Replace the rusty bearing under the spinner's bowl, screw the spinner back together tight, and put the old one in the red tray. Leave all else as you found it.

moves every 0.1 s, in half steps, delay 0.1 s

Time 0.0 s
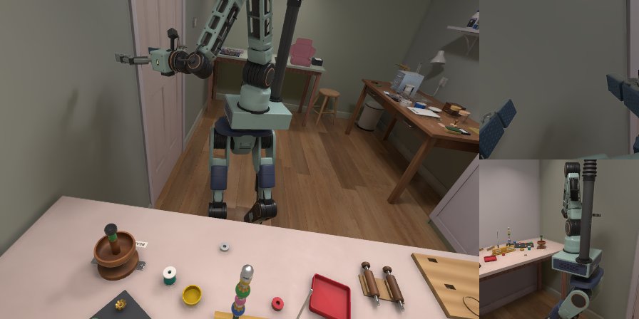C534 R412552484411506545545496589138e511477490

hold
B502498500
B507493500
B514485500
B520478500
B525473500
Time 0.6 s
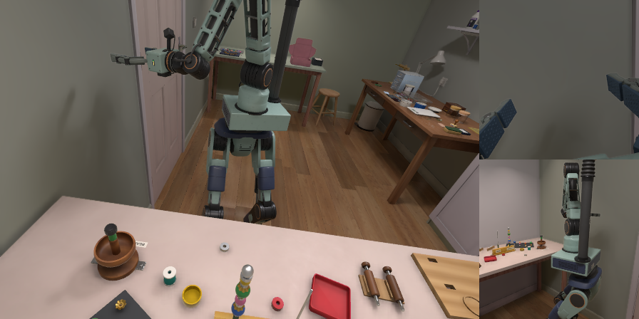C534 R408552477411506545544496590138e507477483

B529469500
B530468500
B530468500
B528470500
B524474500
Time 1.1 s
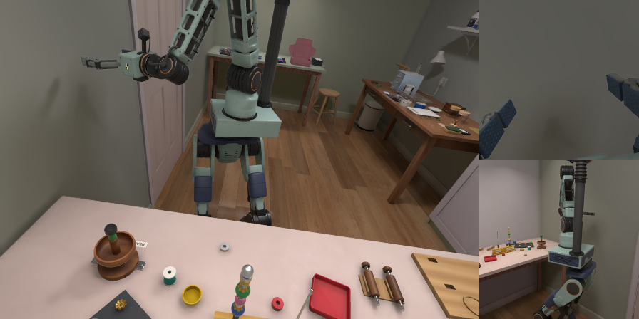C534 R394552458411506545545496589138e493477464

B519479500
B514485500
B507493500
hold
hold
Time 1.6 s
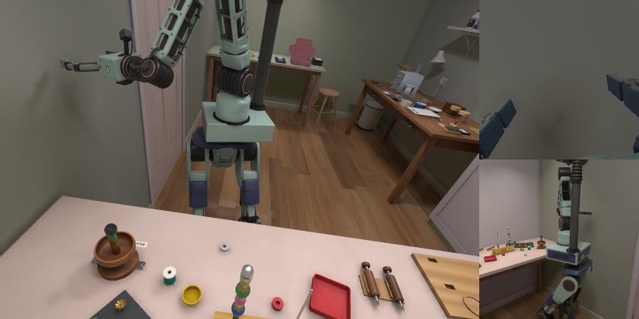C534 R389552450411506545545496589138e488477456

hold
hold
hold
R500500500498500500500
R502504491488500501500
R506510482474502504500
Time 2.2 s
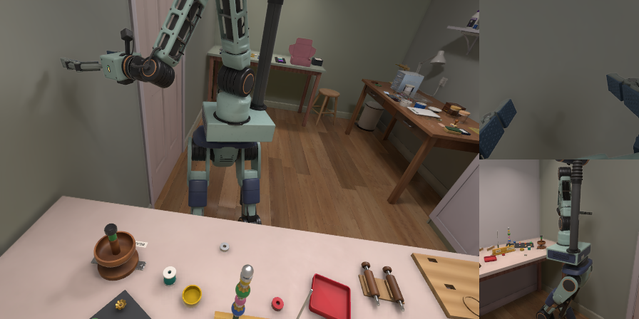C534 R389552450411508544545500590138e488477457

R510518465452506508500
R514528449431512511460
R518532438413518513460
R520536429402522514460
R521538427401530514461
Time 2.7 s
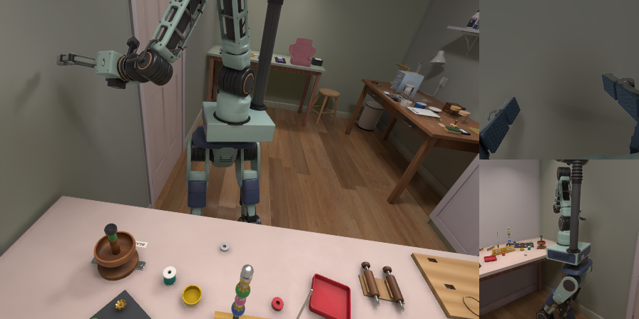C534 R393560436415529543552560561116e489477455

R522538429404536513500
R521538427408540512500
R521538427408546512500
R521538427408552510500
R519538427413556507500
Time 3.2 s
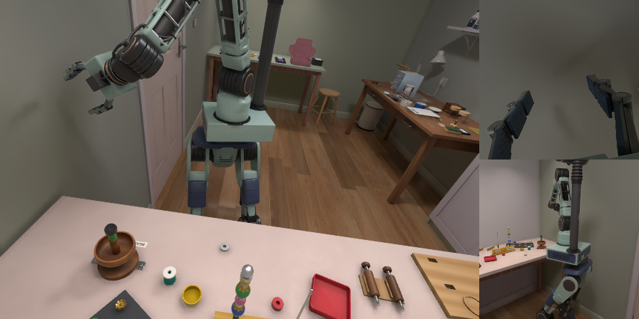C534 R399570416427557538548582469090e488479450

R522536429417562506500
R521538427419568506500e480514478
R522538429424570502500
R521538427426576500500
R521536427432580498500
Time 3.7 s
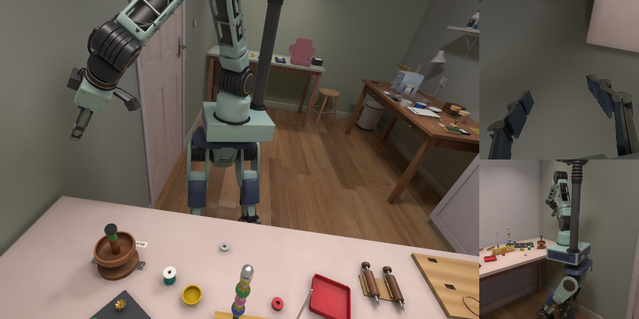C534 R405581396447580528499532405090e483483442

R522536429437582497500
R522536429441586494500
R521536427446588491500
R521538427452592489500e471532466
R522538429456592488500
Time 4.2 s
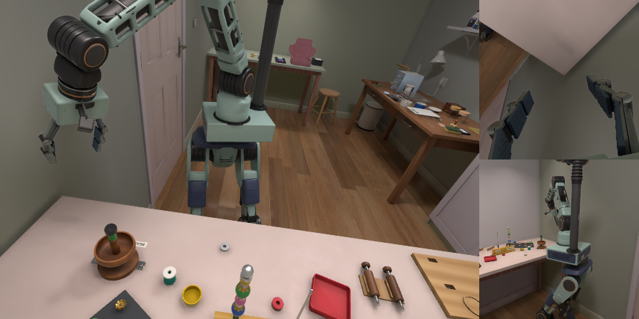C534 R411591376471594516426488434090e477491432

R522536429461594485500
R522534429467594481500
R521534433472590480500
R517530442479578481500
R511520460488554484500
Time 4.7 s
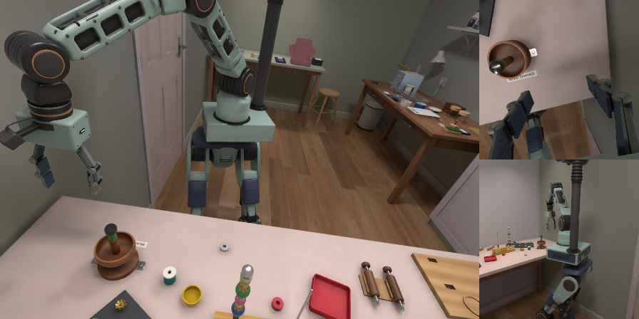C534 R417600357496600503401495516090e470502422

R507512478494532491500
R506504490497516497500
hold
R500500500
hold
R500500500
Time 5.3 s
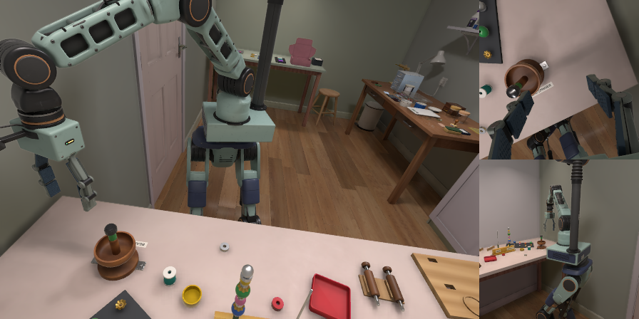C534 R418602354500600500405500532090e469505420

R506500499
R516498496
R529498491
R542502486498500500470e515488502
R557508482
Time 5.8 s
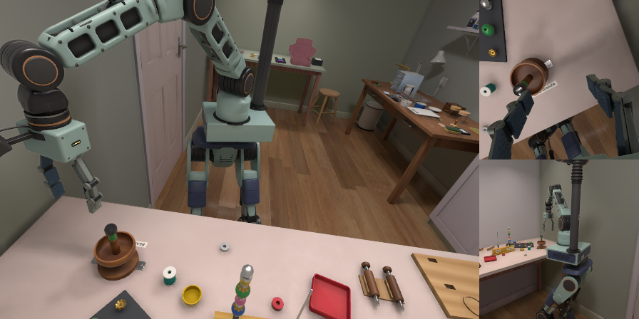C534 R424602352500600500405500531087e472503420

R567512479
R570524476
R563538480
R544544487e527512477
R525540492e525514475
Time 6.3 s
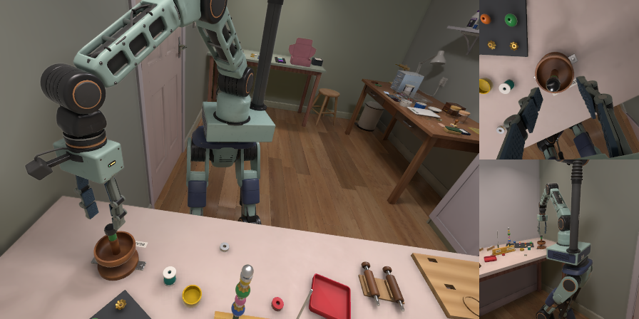C534 R441610347500600500405500531060e480503417

R511532495e516512482
R502520500e510508489
hold
R500500500
hold
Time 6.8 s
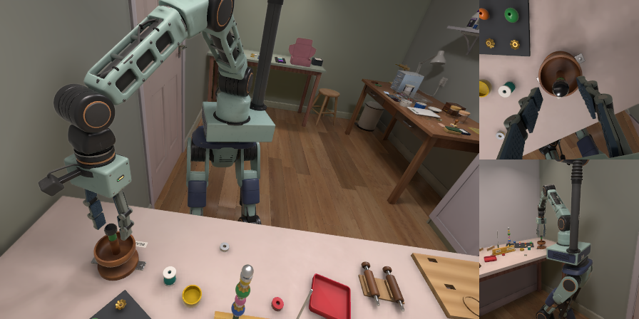C534 R442614347500600499405500531060e483504414

hold
R498498499500500500480
R496496499
R496496499
R496496499
hold
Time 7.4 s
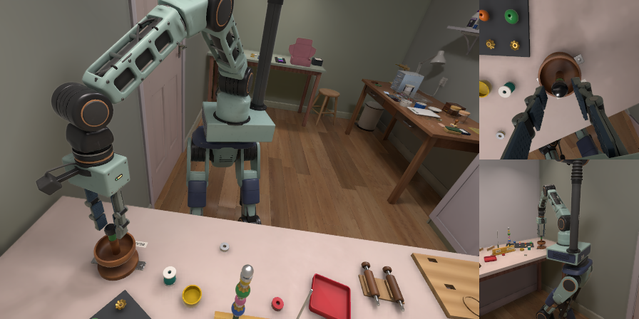C534 R441614346500600499405500531040e482505414

hold
R500500500500500500479
hold
hold
hold
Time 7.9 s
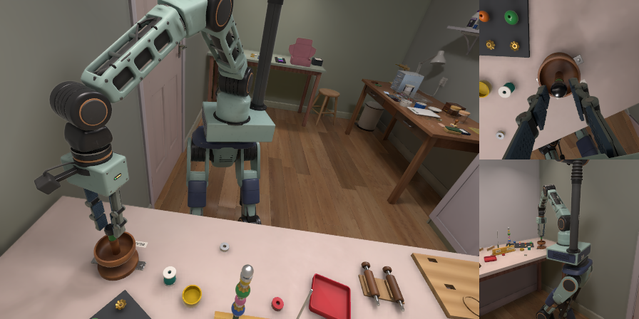C534 R441614346500600500405500531026e482505414

hold
hold
R500500500500498500491
R500500500500484500500
R500500500500466500500
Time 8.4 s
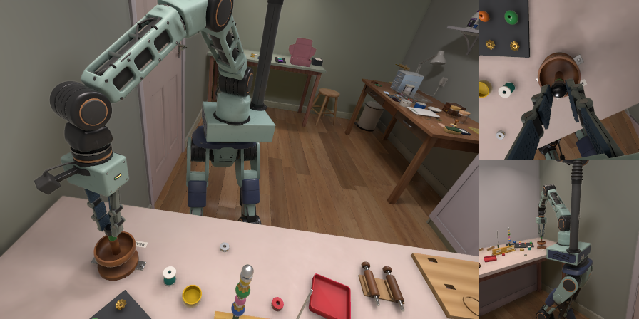C534 R441614346500600500405500530025e482505414

R500500500500436500500
R500500500500410500500
R500500500500398500500
R500500500500398500500
R500500500500398500500
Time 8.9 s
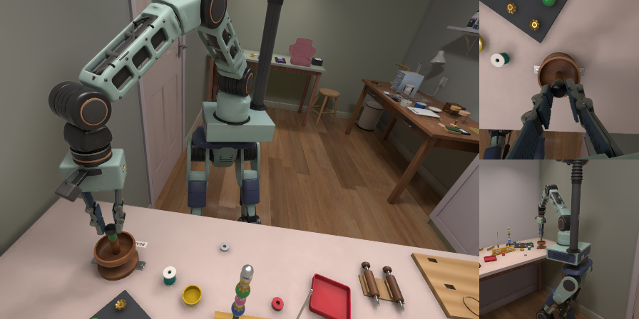C534 R441613346500600500409500458024e477504417

R500500500500396500500e470500514
R500500500500396500500
R500502500500398500500
R500502500500396500500
R500502500500396500500
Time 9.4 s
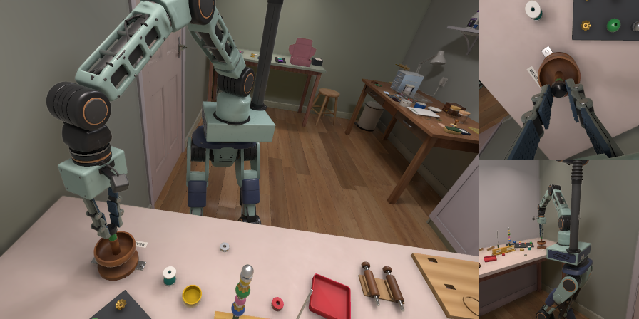C534 R441613346500600500483500401024e470505420

R500502500500396500500e470506514
R500502500500398500500
R500502502500398500500
R502502501500398500500
R502502501500398500500
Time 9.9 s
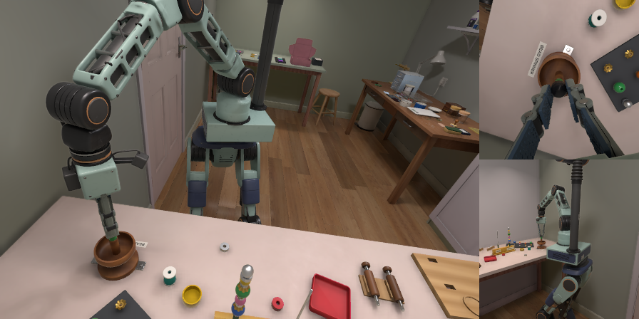C534 R441613346500600500573500431024e463506423

R502502501500396500500e470510512
R502502501500398500500
R502502501500398500500
R502502501500396502500
R502502501500398502500
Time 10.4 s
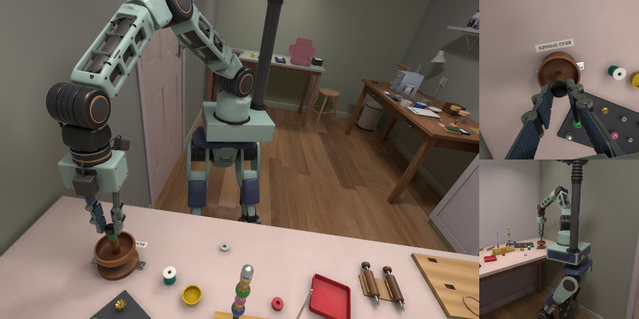C534 R441613346500600500598500522024e456508426

R502502501500398500500e472516511
R502502501500396500500
R502502501500396500500
R502502501500396500500
R502502501500398500500
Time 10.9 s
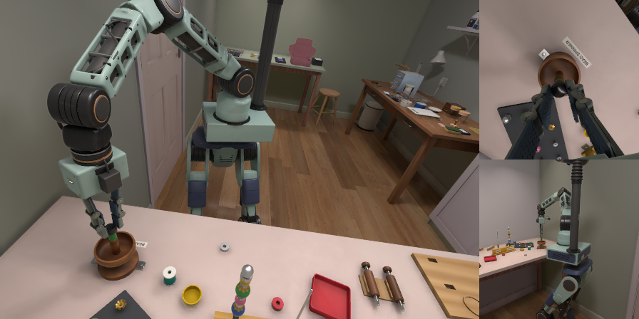C534 R441613346499600500537501593024e450512429

R502502501500396500500e471522509
R502502501500398500500
R502502501500398500500
R502502501502398500500
R502502501502400500500
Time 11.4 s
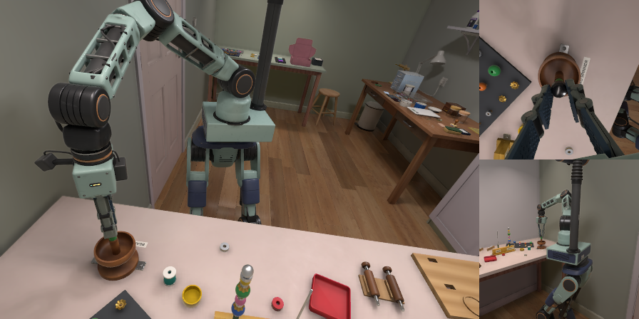C534 R441613346499600499443500582024e444517431

R502502501500418500500
R502504501500442500500e484518504
R502504501502468500500
hold
hold
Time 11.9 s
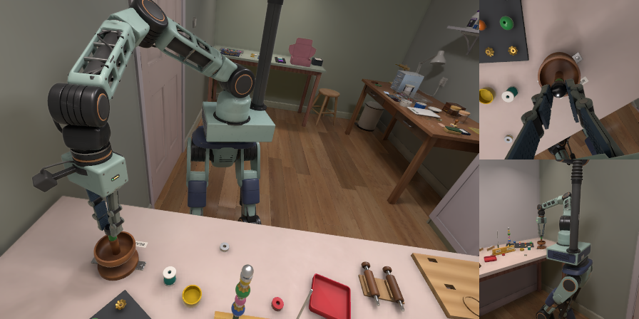C534 R441613346500600499408500539024e441521432

R500500500500500500500
hold
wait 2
R502502501500506500514
R502502501500512500500
R502502501501528498500
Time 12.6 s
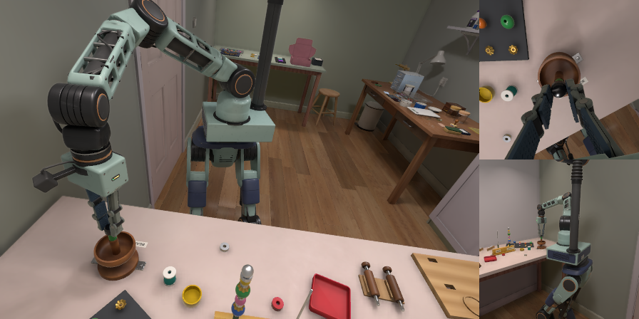C534 R441613346500600499409500542027e441520432

R502500500500550500500
R500500500500574500500
R500500500500596500500e515484494
R498500499500606500500
R500500500500606500500
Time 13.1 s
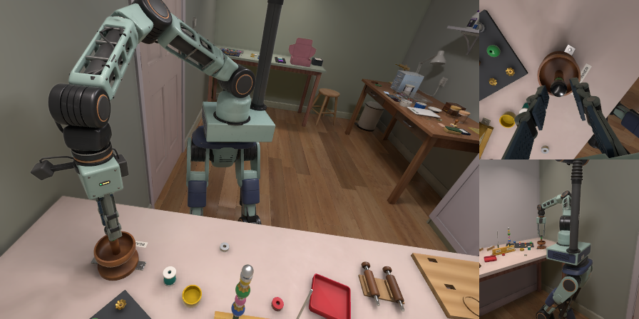C534 R441613346500600499453500588039e445516430

R500500500500606500500
R500500500500608500500
R500500500500608500500e521486493
R500498500500606500500
R500498500500608500500
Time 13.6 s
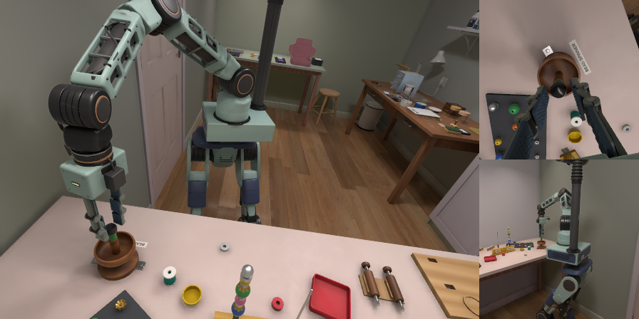C534 R441613346500600500550500586039e451511428

R500498500500608500500
R500500500500606498500
R500500500500608498500
R498500500500608500500e520492489
R500500500500606500500
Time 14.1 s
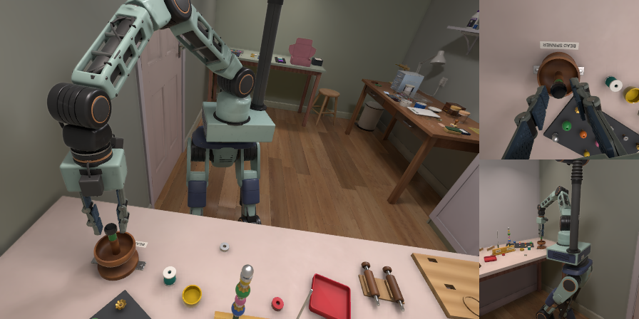C534 R441613346500600500600500502039e459507425

R500500500500606500500
R500500500500606500500
R500500498500606500500
R500500500500608498500
R500500500500608500500e520496491
